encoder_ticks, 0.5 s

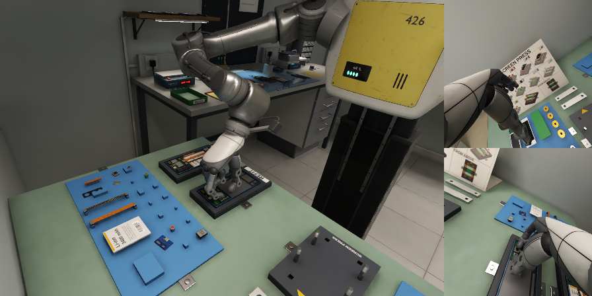R joints 53 52 -66 119 -142 75 -92, 516 -107 833, -7 18 -98, 99 -7 -9, 7, tips 17 34 123, 18 67 124, 7 47 73, -11 44 65. L joints 53 77 -36 132 64 -86 64, 589 306 1112, 0 0 -100, -100 0 0, 104, tips 9 10 133, 25 -112 135, 7 -113 135, -11 -113 131. Torso joints 721. Base. Camera 850 219 1229, -60 -63 -50, -75 65 7
2656,2636,1300,3407,428,2905,999,7,17,34,123,18,67,124,7,47,73,-11,44,65,2650,2921,1643,3545,2779,1073,2773,104,9,10,133,25,-112,135,7,-113,135,-11,-113,131,721,0,0,2048

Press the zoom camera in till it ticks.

2660,2634,1293,3376,472,2889,966,5,17,35,123,18,67,124,6,47,80,-10,43,71,2650,2920,1642,3545,2779,1073,2773,104,9,10,133,25,-112,135,7,-113,135,-11,-113,131,721,0,0,2048
